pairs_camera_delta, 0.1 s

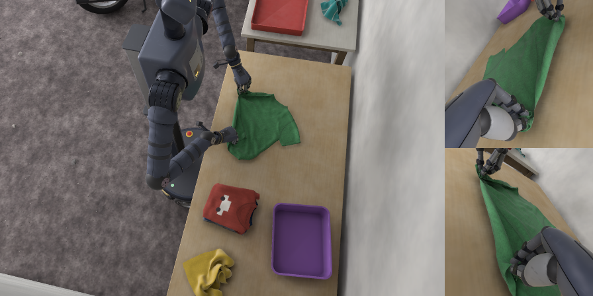R 37 -47 1772, 16 35 92, 78 -61 10, 0, tips 16 44 124, 21 54 126, 3 49 126, -13 47 122, -27 49 110. L 100 -312 1903, 9 53 85, -52 -70 49, 0, tips 17 -39 125, 22 -53 127, 4 -52 125, -13 -47 122, -28 -49 109. Base. Camera 2382, -2 -45 -89

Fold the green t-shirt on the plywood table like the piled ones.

R: position x=+0 y=-5 z=+7 grip=+1 thumb thumb_x=+4 thumb_y=+33 thumb_z=-19 index index_x=-1 index_y=-22 index_z=-10 middle middle_x=+2 middle_y=-11 middle_z=-7 ring ring_x=+0 ring_y=+0 ring_z=+0 little little_x=+0 little_y=+0 little_z=+0 | L: position x=+3 y=-8 z=+11 rotation rx=+0.8 ry=+1.3 rz=+4.3 thumb thumb_x=+3 thumb_y=-37 thumb_z=-19 index index_x=-3 index_y=+23 index_z=-11 middle middle_x=+0 middle_y=+10 middle_z=-6 ring ring_x=+0 ring_y=-1 ring_z=+0 little little_x=+0 little_y=+0 little_z=+0 | base forward=+0 left=+0 turn_left=+0.0
